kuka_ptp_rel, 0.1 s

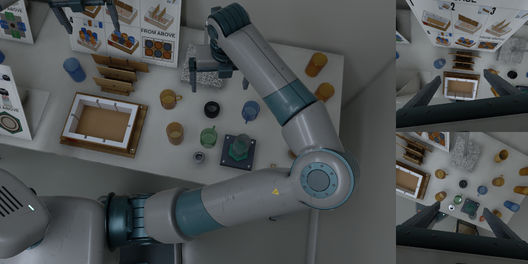R joints 0 127 17 114 130 -88 29, 414 -438 330, 0 0 -100, 0 -100 0, 128. L joints 118 -1 -96 61 -63 98 -117, 632 -84 312, 0 0 -100, 0 -100 0, 128. Torso joints 603. Base. Camera 5 -347 1150, 32 -3 -95, -6 -100 1

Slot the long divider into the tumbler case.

R: PTP_REL {A1 0.00, A2 0.14, A3 0.10, A4 0.09, A5 0.10, A6 0.04, A7 0.13}
L: PTP_REL {A1 0.03, A2 0.21, A3 0.03, A4 0.27, A5 0.01, A6 -0.06, A7 0.07}
SET_base({forward -6.0, left -25.1, turn_left -0.03})
